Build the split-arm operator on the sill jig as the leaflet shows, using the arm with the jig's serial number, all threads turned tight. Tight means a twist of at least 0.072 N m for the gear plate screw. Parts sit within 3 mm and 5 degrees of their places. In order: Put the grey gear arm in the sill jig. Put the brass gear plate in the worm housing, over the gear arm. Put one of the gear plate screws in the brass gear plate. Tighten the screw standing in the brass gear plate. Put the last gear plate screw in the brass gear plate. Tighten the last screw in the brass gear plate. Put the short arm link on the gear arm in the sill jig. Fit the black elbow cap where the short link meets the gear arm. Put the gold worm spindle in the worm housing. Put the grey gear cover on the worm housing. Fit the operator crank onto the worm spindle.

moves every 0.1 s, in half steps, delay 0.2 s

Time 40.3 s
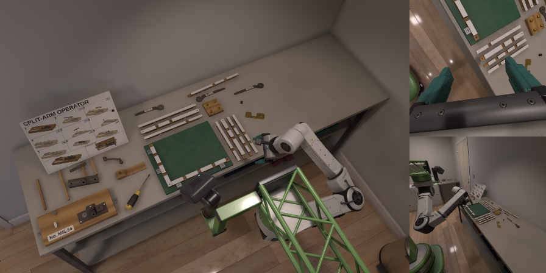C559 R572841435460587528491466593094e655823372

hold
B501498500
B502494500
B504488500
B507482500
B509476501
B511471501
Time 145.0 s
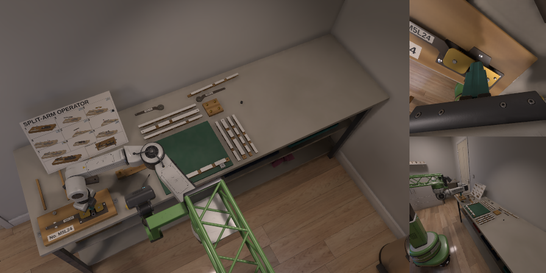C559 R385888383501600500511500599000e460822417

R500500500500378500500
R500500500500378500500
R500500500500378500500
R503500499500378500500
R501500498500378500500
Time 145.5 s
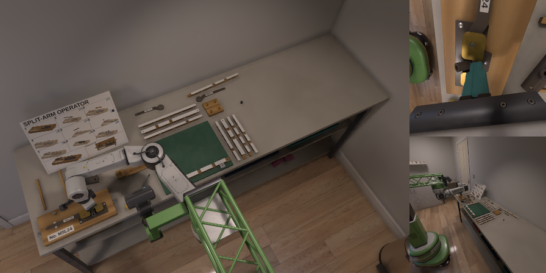C559 R385888383500600500416500554000e460823417

R500498500500378500500
R500498500500378500500
R500500500500378500500
R500500500501378498500
R500500500501378498500
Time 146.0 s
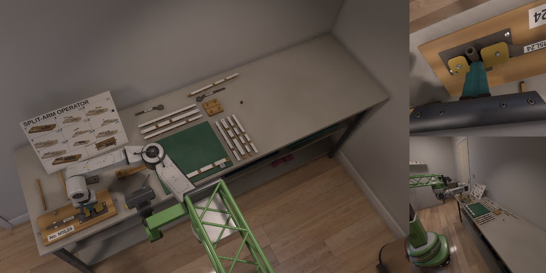C559 R385887383500600500414500448000e461823417

R500500500500378500500
R502500501500388500500
R500506500500428500500
R501510498500480500500
R500510500500544500500e499514502
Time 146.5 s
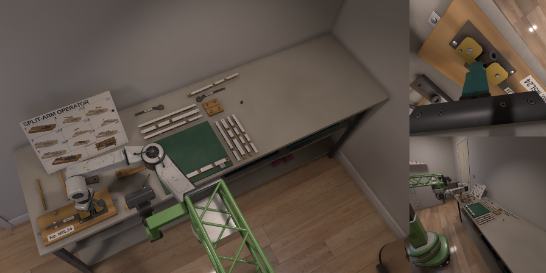C559 R385888383500600500502500400000e460824417

R500508500500594500500
R500508500500618500500
R501508498500624500500
R501508498500624500500
R501508498500624500500
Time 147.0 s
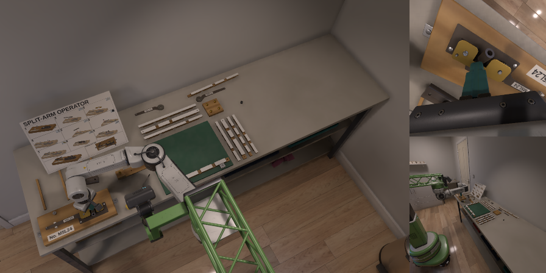C559 R385888383500600500444500417000e460825417

R501508498500624500500
R501508498500624500500
R501508498500624500500
R501508498500624500500
R501508498499624502500
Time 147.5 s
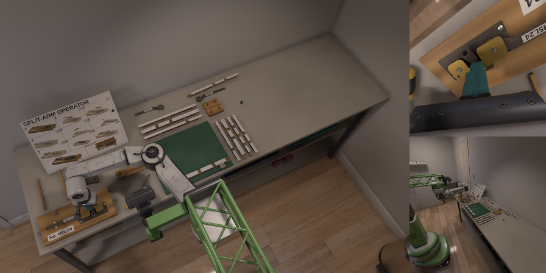C559 R385888383500600501401500512000e460824417

R501508498499624502500
R501508498500624500500
R501508498500624500500
R501508498500624500500
R499508497500624500500e500510500
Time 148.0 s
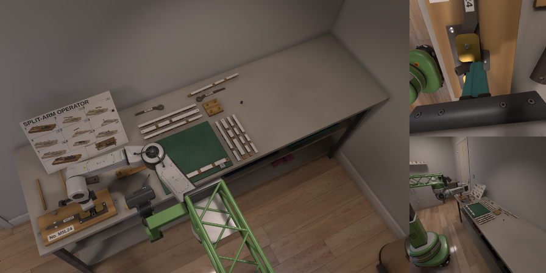C559 R385888383500600501467500594000e460823417

R499508497500624500500
R499508497500624500500
R500508500500624500500
R500508500499626502500
R500508500499626502500
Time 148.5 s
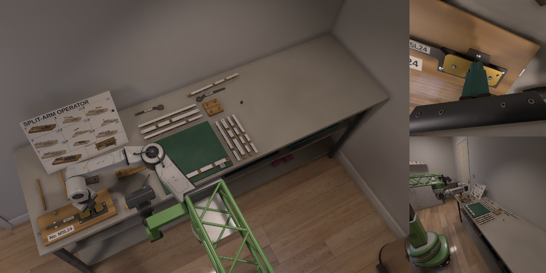C559 R385888383500600500570499572000e460823417

R500508500500624500500
R500508500501624498500
R500508500500624500500
R500508500500624500500
R500508500500616500500
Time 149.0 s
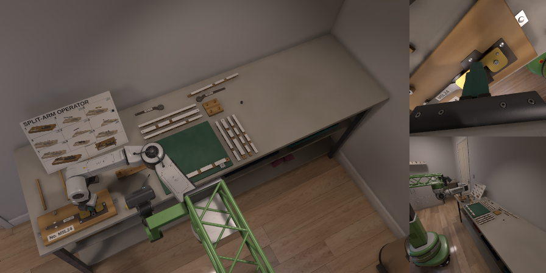C559 R385888383500600500591500459000e460822417

R500508500500576500500
hold
hold
hold
R500500500
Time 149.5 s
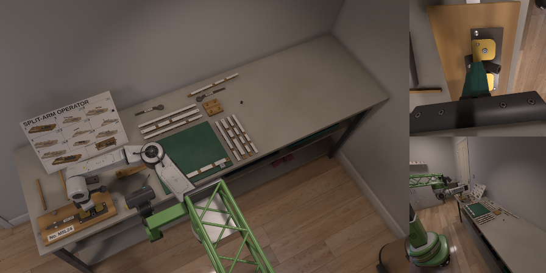C559 R385888383500600500557500418000e460821417

R500492500500494500500
R500488500500456500500
R501488498500414500500
R500494500500394500500
R500496500500388500500
R500498500500386500500
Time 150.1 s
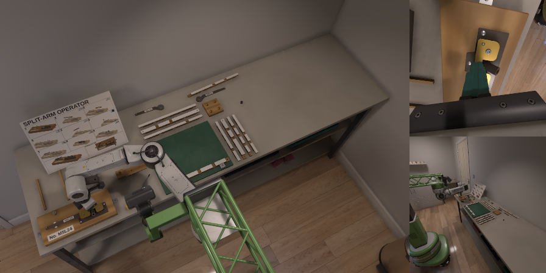C559 R385886383500600500585500447000e460820417

R501500498500386500500
R500500500500388500500
R500500500500388500500
R500500500500386500500
R500500500500386500500
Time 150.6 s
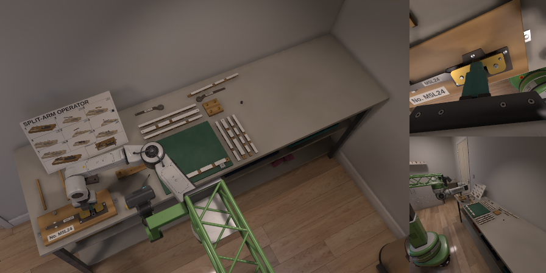C559 R385886383500600500589500545000e460821417

R500498500500388500500
R500498500500388500500
R501500498500386500500
R503500499500386500500
R502498501500388500500
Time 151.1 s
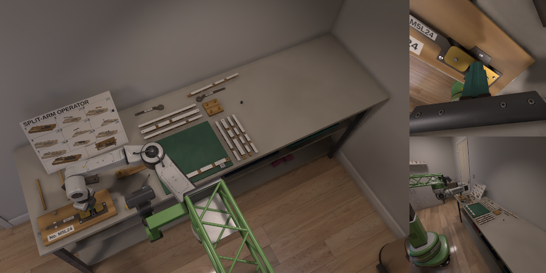C559 R385886383500600500507500600000e460822417

R500498500498388499515
R500500500498388499500
R500500500500386500500
R500498500500386500500
R500498500500388500500
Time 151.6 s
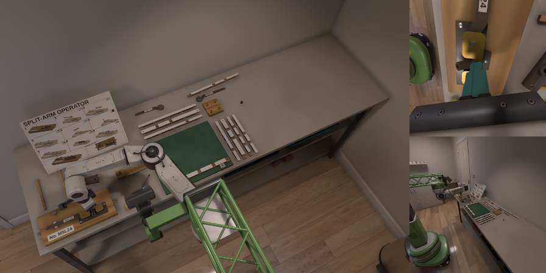C559 R385886383500600500418500558000e460822417

R500500500500388500500
R500500500500386500500
R497500501500386500500
R496500504500388500500
R492500503500388500500
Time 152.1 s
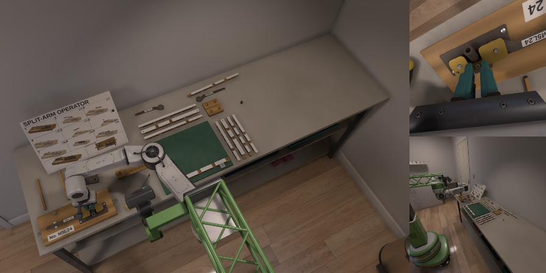C559 R385886383500600500413500450015e460823417

R490498502500394500500
R493498501500432500500
R498500499500474500500e498512499
R501500498
hold
